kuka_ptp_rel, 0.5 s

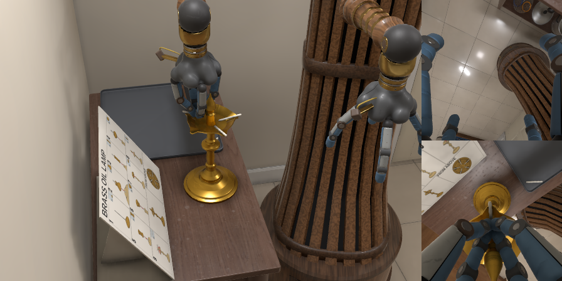R joints -71 -47 72 120 45 -98 -100, 422 -477 267, 0 1 -100, -42 91 1, 0, tips 0 -9 180, 9 -1 180, -1 10 180, -10 1 180. L joints -89 46 92 107 -47 -101 76, 533 -13 289, 0 0 -100, 0 -100 0, 195, tips 0 110 179, 110 0 179, 0 -110 179, -110 0 179. Torso joints 698. Base. Camera 1589 -261 1134, -76 -12 -63, -15 99 0

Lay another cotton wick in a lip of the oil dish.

R: PTP_REL {A1 -0.02, A2 -0.39, A3 0.77, A4 0.66, A5 0.72, A6 -0.71, A7 0.07}
R: GRIP(14.2)
R: SET_thumb({thumb_x 0.0, thumb_y -19.3, thumb_z 6.4})
R: SET_index({index_x 23.6, index_y -0.2, index_z 9.5})
R: SET_middle({middle_x 0.4, middle_y 25.0, middle_z 9.1})
R: SET_ring({ring_x -25.4, ring_y 0.4, ring_z 9.1})
